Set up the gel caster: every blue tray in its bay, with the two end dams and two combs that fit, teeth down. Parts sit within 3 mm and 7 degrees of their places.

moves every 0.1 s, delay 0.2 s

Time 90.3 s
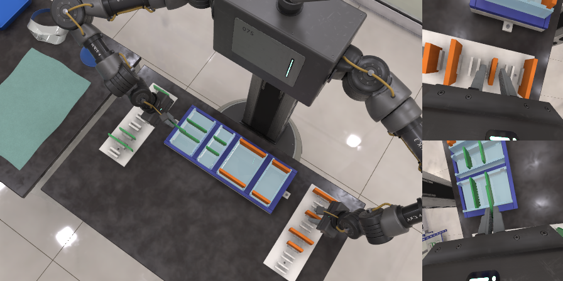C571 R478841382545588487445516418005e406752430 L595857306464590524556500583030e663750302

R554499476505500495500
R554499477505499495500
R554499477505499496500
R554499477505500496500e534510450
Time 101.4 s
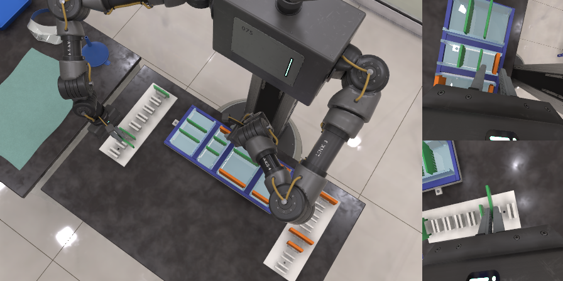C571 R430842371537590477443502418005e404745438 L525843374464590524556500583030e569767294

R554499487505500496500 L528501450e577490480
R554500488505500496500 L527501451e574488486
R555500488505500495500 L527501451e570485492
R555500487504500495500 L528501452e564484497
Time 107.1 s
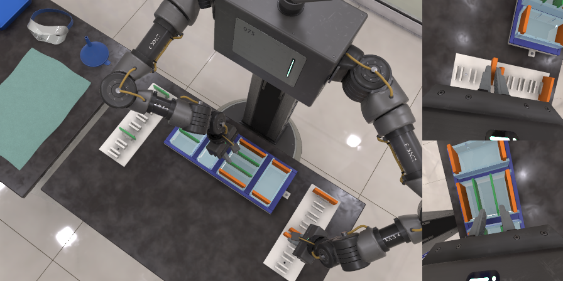C571 R521843359536590475443499418030e434760384 L568842289465590527556497583009e641747289

R462502542 L457500542505500499500
R462502542 L457499542505501499500e458507490
R462502542 L457499541505501499500
R460502542 L456498541505500499500
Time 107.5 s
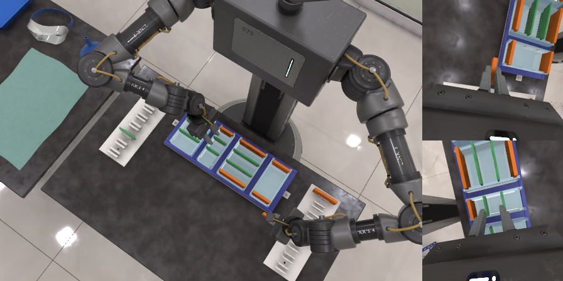C571 R505843375536590475443500418030e418761404 L551841306467588534556490582009e626751285

R461502542 L456499542505500499500
R462501542e479491578 L457499541504500499500
R462501542e485486579 L458499541505500499500
R461501541 L458499541505500499500
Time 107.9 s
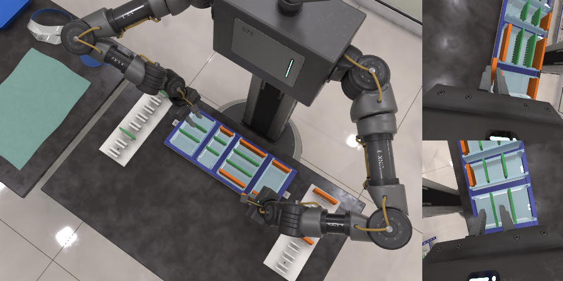C571 R489844392536590475443500418030e407760434 L533841322469586540557484581009e608755284

R461502541 L457500541505500499500
R461502541 L457499542504500499500
R463502541 L458500540504500499500e450509513
R464502539 L460502539504500499500
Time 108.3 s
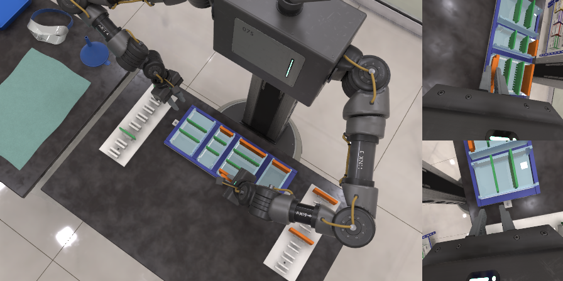C571 R473844409536590475443500418030e406753466 L516841339470584545556477579009e588760286

R471506531 L469508530504500499500
R482511519 L482515518
R492512509 L493515506
L499509500
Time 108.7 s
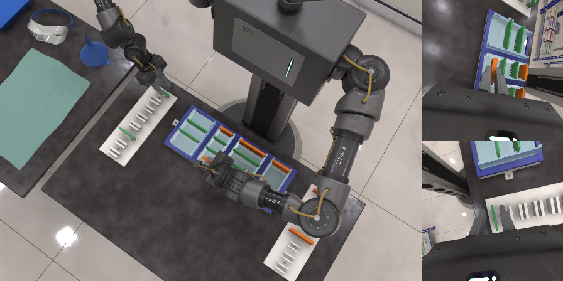C571 R460846423536590475443499418030e410748485 L501843353472582550556472578009e572765292

R500502500
hold
R500500501
hold
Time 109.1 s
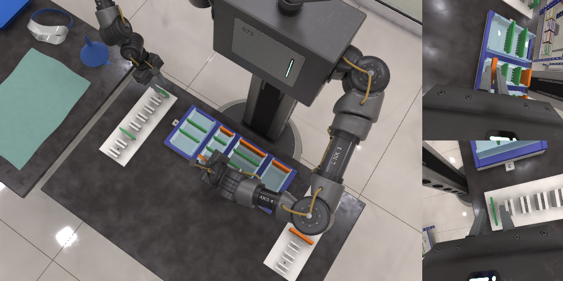C571 R459849424536590475443500418030e410749486 L501846353472582550556472578009e572766293

hold
R500502499 L500503499
R500505499 L500506499
R500508500 L501506500
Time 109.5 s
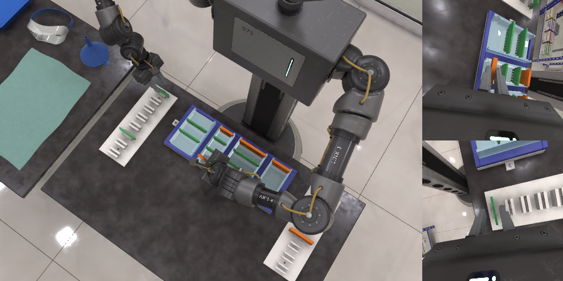C571 R459849424536590475443500418030e410749486 L500846354472582550556472578009e572767293

R500508501 L501503500
R500508500 L502501499
R500508500 L503501498499500499500
R501509500 L502502499497500495500
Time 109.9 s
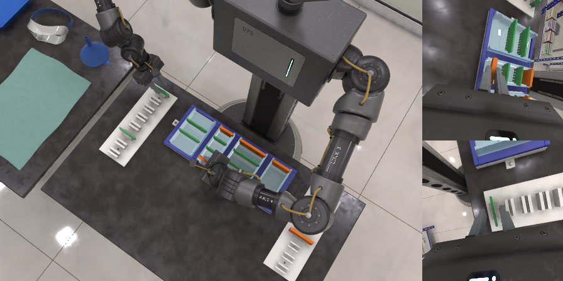C571 R459852424536590475443500418030e410750484 L501848353472582550556472578009e572768293

R500508500 L500502499495500492500
R499508500 L497502499495501494500
R500507500 L497502497496501498500
L500502499493500504500
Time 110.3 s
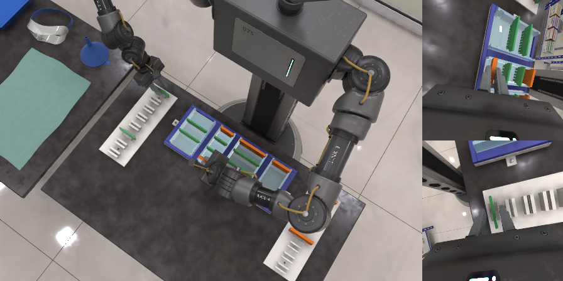C571 R459855424536590475443500418030e410752482 L501849353477585547554471579009e567765295

R501501499 L501504502487500509500
L502513504483500512500
L502519504484500511500
L501514503490500507500
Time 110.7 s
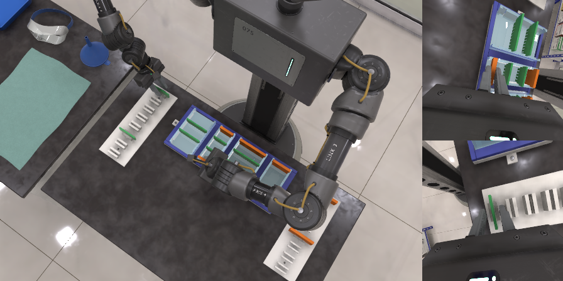C571 R459856424536590475443500418030e410753482 L501850354472589535556485582009e567766295

hold
L501501500
hold
hold
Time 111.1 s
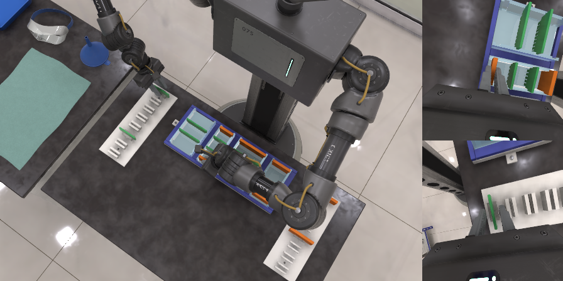C571 R459857424536590475443500418030e410753482 L501854355464590524556500583009e567770296

R500500500500499500470 L501501500500500500521
hold
hold
hold
hold
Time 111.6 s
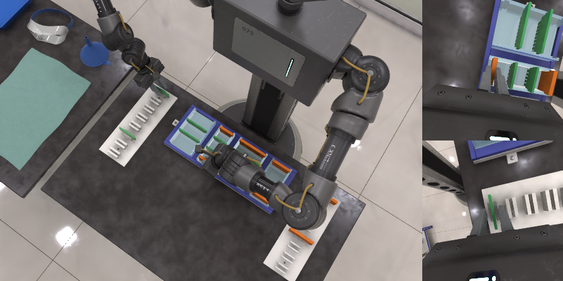C571 R459857424536590475444500417011e410753482 L501855355464590524556500583018e567770296

hold
R500495500 L500497500
R500487500 L500491500
R501478498 L501483500
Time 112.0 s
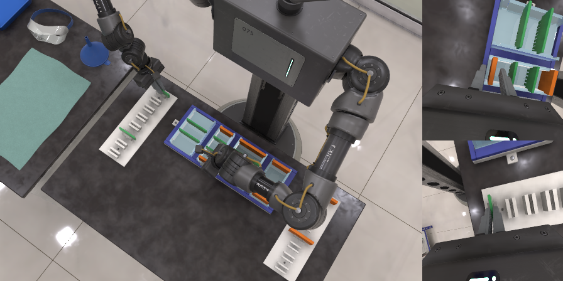C571 R459856424536590475444500417005e410752482 L501854355464590524556500583030e567770296

R504471497 L502476500
R510469490501500499500e497489497 L510476498
R519474480502500498500 L522481493
R528483469503500497500 L534490489
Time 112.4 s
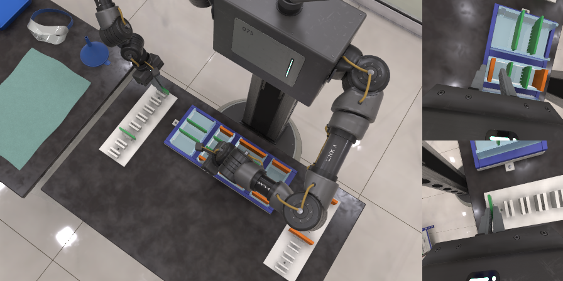C571 R460846422536590475444500417005e410748485 L502846355464590524556500583030e568764294

R535491461504500497500 L541496486e537493485
R538496458504499497500 L545500486
R539499458504499496500 L545501486
R540500459504500496500 L546502487
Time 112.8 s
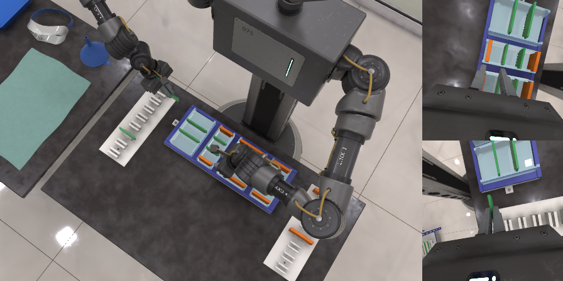C571 R473841408540590480444506417005e405751461 L517843350464590524556501583030e581761288

R540500460503500496500e507510424 L545501487
R541499460503500497500 L545501487
R541499461503500497500 L545501487
R542499461504500496500 L545502487
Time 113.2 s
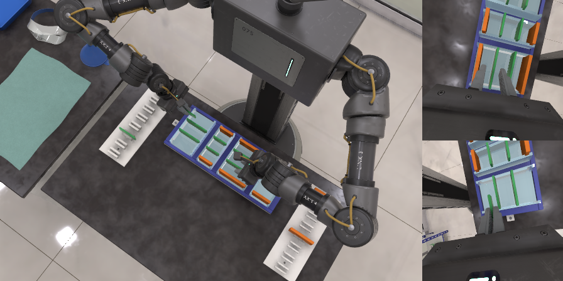C571 R489841392544588485445514417005e407756430 L535844344464590524556500583030e602761285

R542500462504500496500 L545501487e556493504
R543500463504500496500 L545501487
R543499464503500496500e532505448 L545501487
R544499464503500496500 L545501488
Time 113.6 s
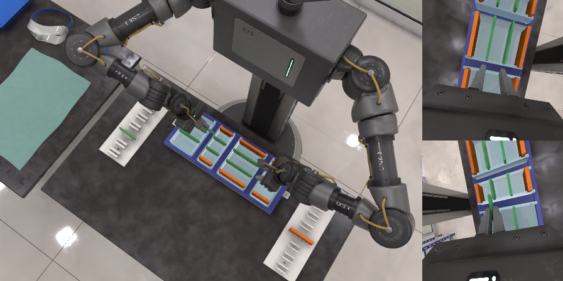C571 R506841377549587490446521418005e417760405 L553844339464590524556500583030e625759287

R545499465503500496500 L545501487
R546499467504500496500 L545501487
R546499468504500497500 L545501487
R547499470503500497500 L544501487
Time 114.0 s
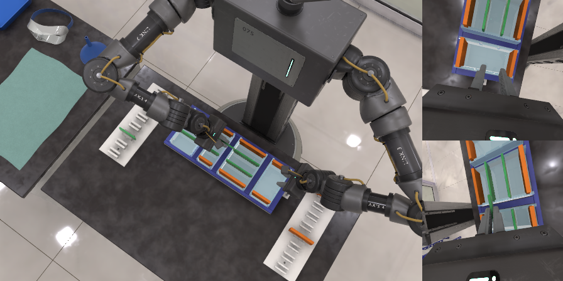C571 R524841363554584495448528420005e432762387 L572845334464590524556500583030e649755294

R549499470503500496500 L545501487
R549499471503500496500e544506471 L545501487
R549499471504500496500e546503472 L545501487
R547501472503500496500 L543502487
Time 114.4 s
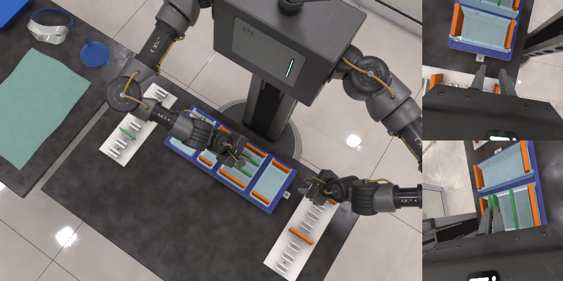C571 R543841351558582499450535421005e449765374 L590845329464590524556500583030e667749306

R544505473503500497500 L539504489
R534510479502500497500 L530507491
R519515488 L517510495
R506515496 L507510498
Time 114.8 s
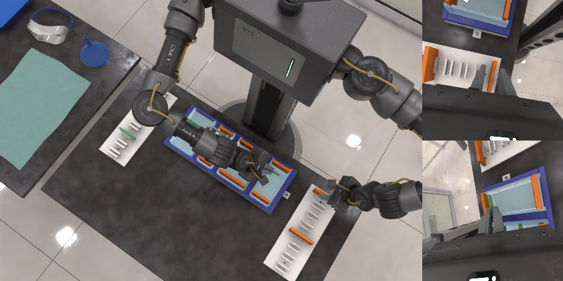C571 R561843340561579504452541423005e466768366 L605847324464590524556500583030e678745316

R500508500500500500500
hold
hold
hold
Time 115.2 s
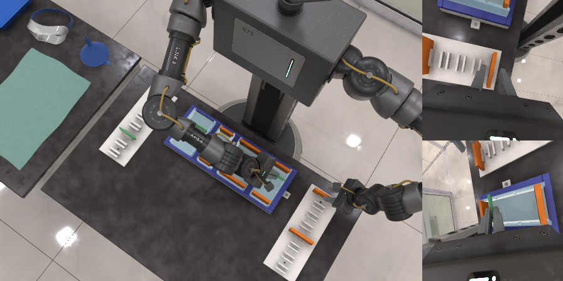C571 R562846339562579504452541423005e469770366 L607849324464590525556500583030e678745316

R501507499 L500503500
R500513499500501500500 L499506500
R500512500 L499508500
R499506500 L499507500
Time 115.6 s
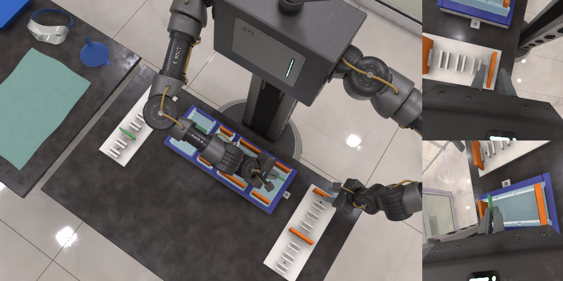C571 R563849339561579504452541423005e470772366 L607850324464590524556500583030e677746316

R498502501 L500508501
R497501502501500501500 L500508501
R498501502502500503500 L500508500
R500502500503500506500 L500508500
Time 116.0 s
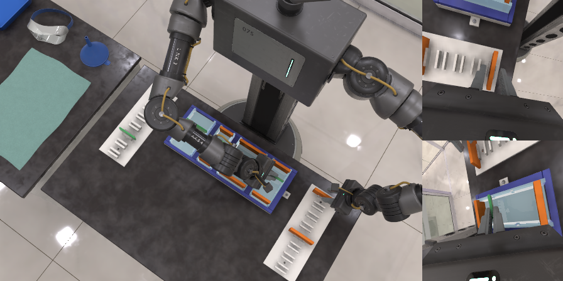C571 R562851339561579504451541423005e470773366 L607854324464590524556500583030e676747314

R500502499497500509500 L500508501
R500501498489500511500 L500507501
R501501500483500512500 L500504500
R502503501482500512500
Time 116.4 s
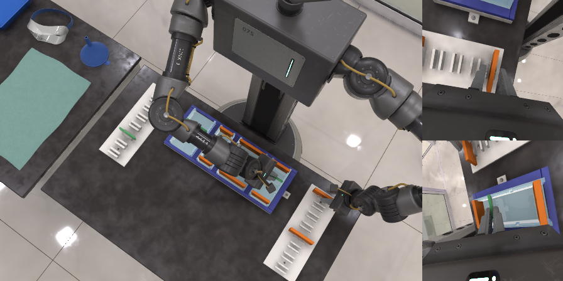C571 R562851339552585500447533422005e474769364 L607857324464590525556500583030e674749313

R502506502483500511500
R503508502485500511500e516504498
R502505501490500507500
hold
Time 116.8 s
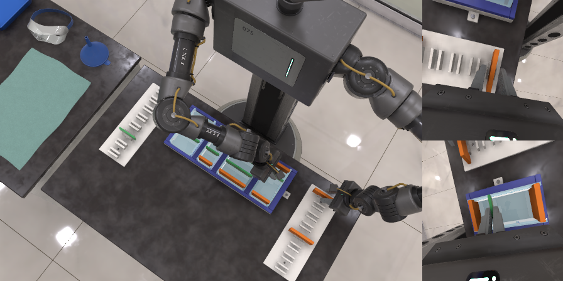C571 R563853340538590479444504417005e479768362 L607857324464590524556500583030e674749313

R500501501
hold
hold
hold
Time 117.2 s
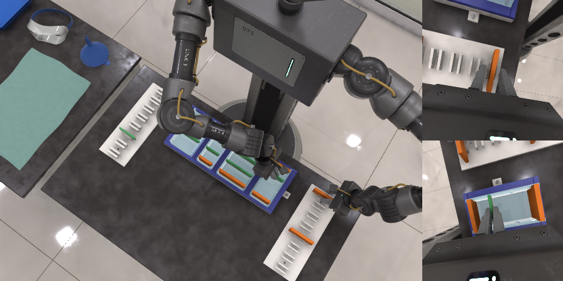C571 R563854340536590475444500417005e480769362 L607857324464590524556500583030e674749312

R500501501500500500525 L500500501500500500470
hold
hold
hold
hold
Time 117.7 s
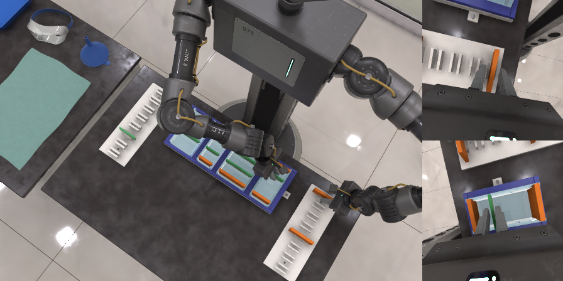C571 R563854340536590475444499417027e480769363 L607857324464590524556500583019e674749312

R500499500
R500498500 L500498500
R500492500 L500491500
R499483500 L499482500
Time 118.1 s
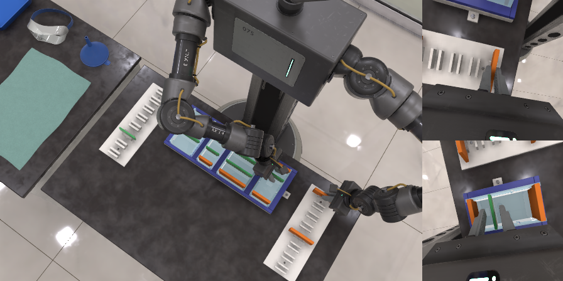C571 R563854340536590475444500417030e480769362 L607857324464590524556500583009e674749313

R494475502 L497474501
R486472505 L493469503
R471479509 L481470507501500499500
R457490513 L468476511502500499500
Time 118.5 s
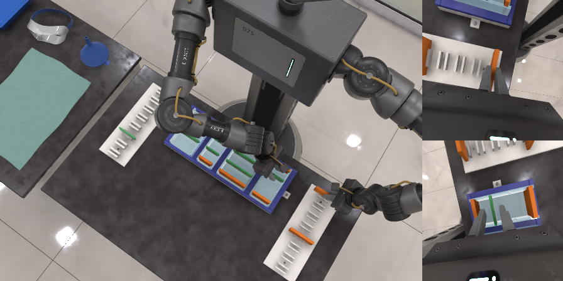C571 R561845341536590475443499418030e477763361 L606848324464590524556500583009e678745316

R447499516 L456486514503500499500e472508471
R444501516 L449493517504500499500e458512462
R444501517 L446497518504500498500e449515458
R446501517 L448499520503500498500e444516461
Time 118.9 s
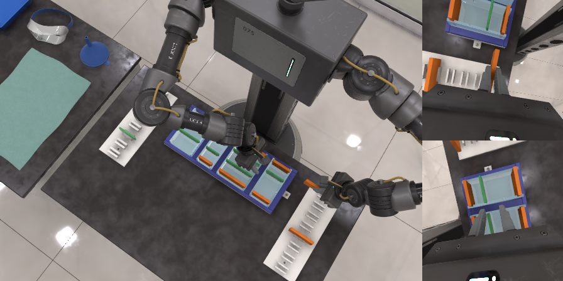C571 R542843347536590475443499418030e458760367 L590841329465590527556497583009e668747306

R446502517 L448500522503500499500e439517465
R447501517 L448499523503500499500e436515469
R446501517 L448499524503500499500e433515474
R446501517 L448499525503500499500e431513479
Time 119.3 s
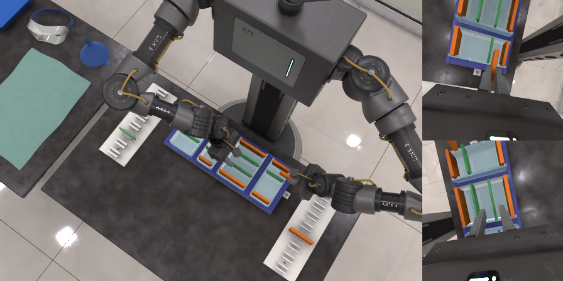C571 R520843353536590475444499417030e437759380 L570841338467589532556491582009e644754292

R445502517 L450499526504501499500
R446501517 L451499528504501499500
R446501517 L452499530503500499500
R446501517 L453499532503500499500
